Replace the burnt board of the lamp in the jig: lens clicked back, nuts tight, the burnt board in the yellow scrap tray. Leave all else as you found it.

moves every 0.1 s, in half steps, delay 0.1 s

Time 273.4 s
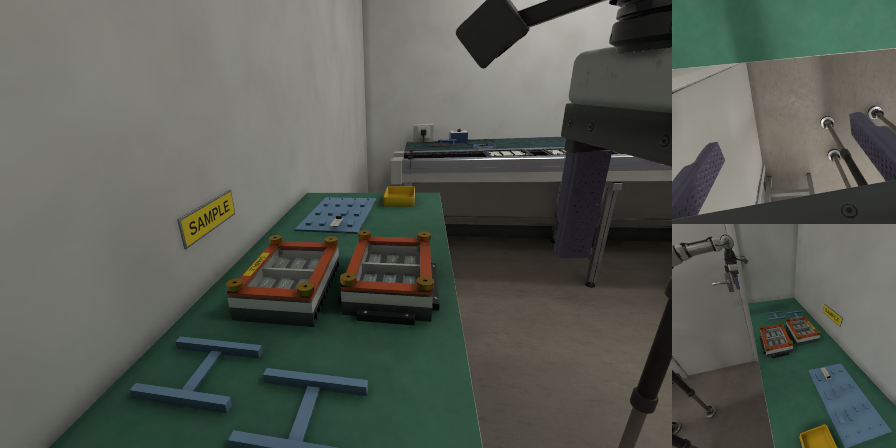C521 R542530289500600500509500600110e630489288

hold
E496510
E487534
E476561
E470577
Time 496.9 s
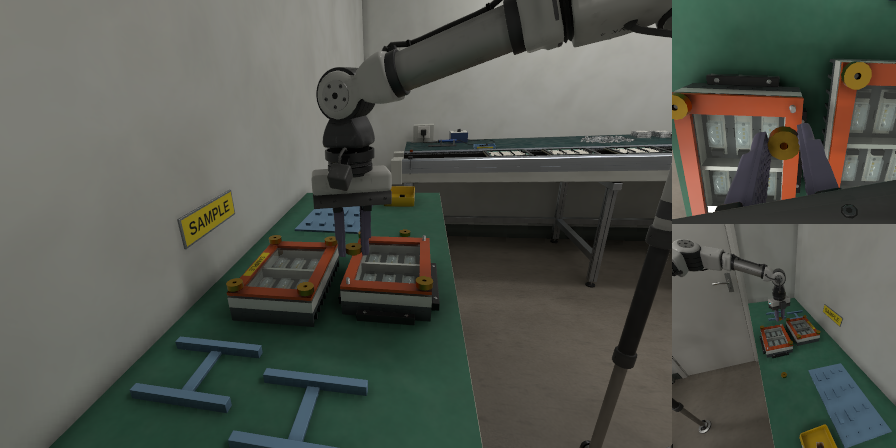C521 R506562370500600500401500488025e587479339

R495536480500458500500e496514501
R497520494500484500500
R500506500
hold
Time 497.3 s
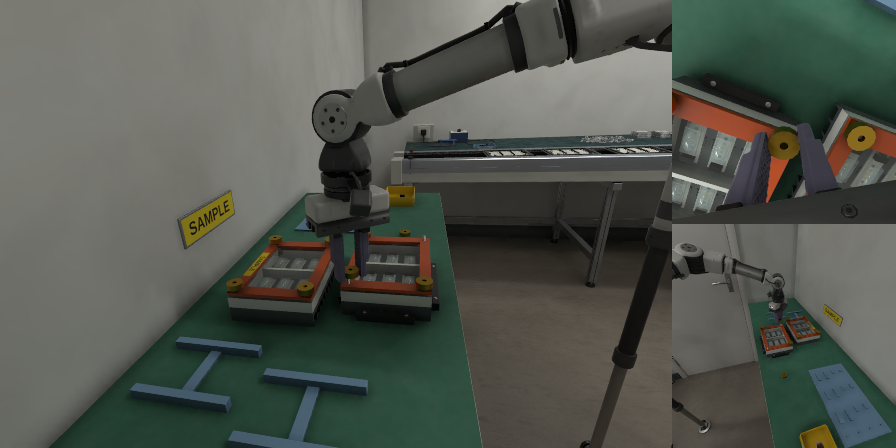C521 R504568366500600500408500462025e587481338

hold
hold
R496506519
R492512533
R492514529500500500500
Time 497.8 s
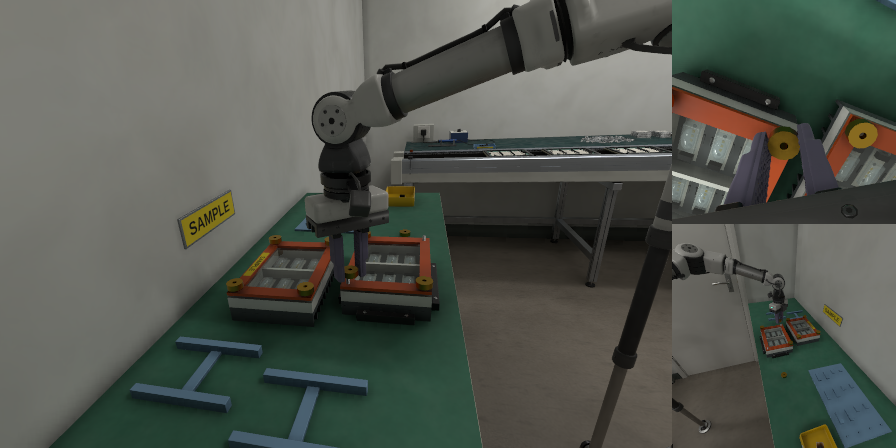C521 R504568367500600500408500462025e586482339

R495512509
R500512500
R500514500
R500510500
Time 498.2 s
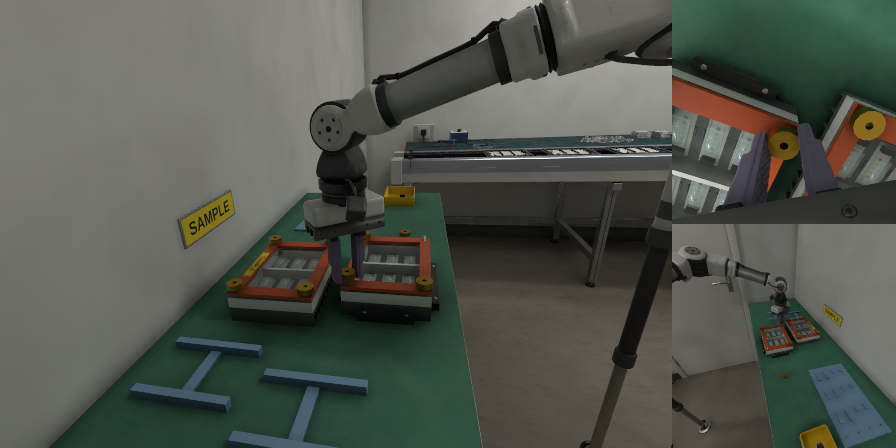C521 R503571370500600500408500462025e584484341

hold
hold
R500502500500500500510
R500502500500500500509
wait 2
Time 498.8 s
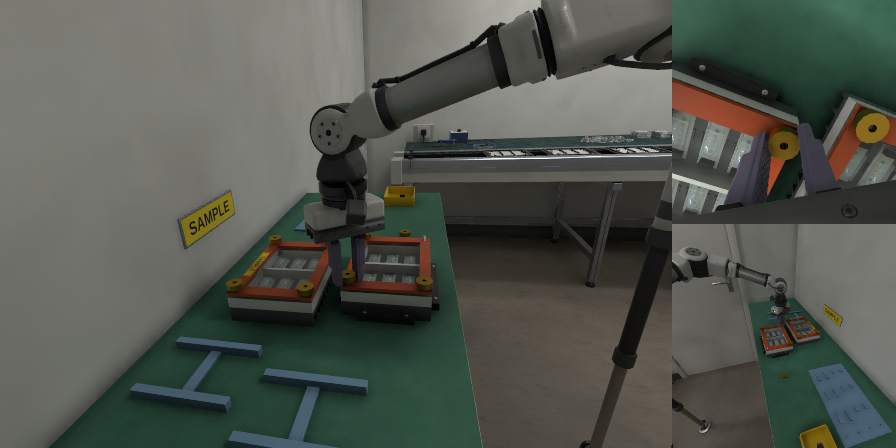C521 R503572370500600500408500462025e584485341

hold
hold
R504498487
R515496464
R517496458500500500467e523488475
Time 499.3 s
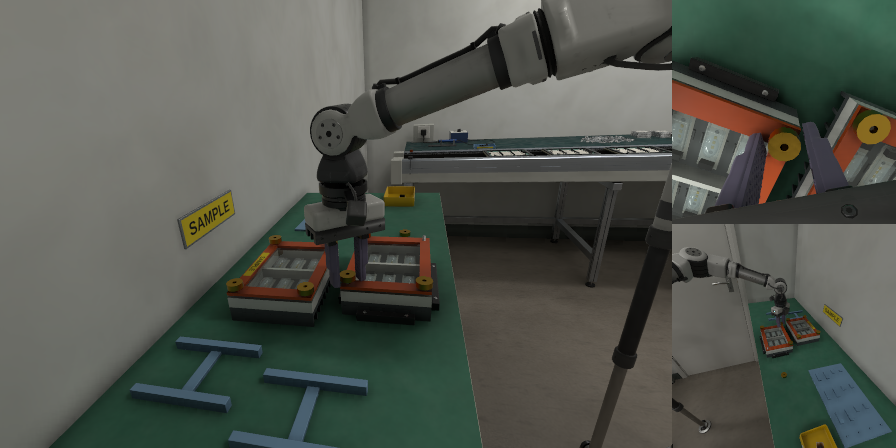C521 R504572370500600500408500462034e585485340

R511498474
R503500494500500500500
hold
R492500501
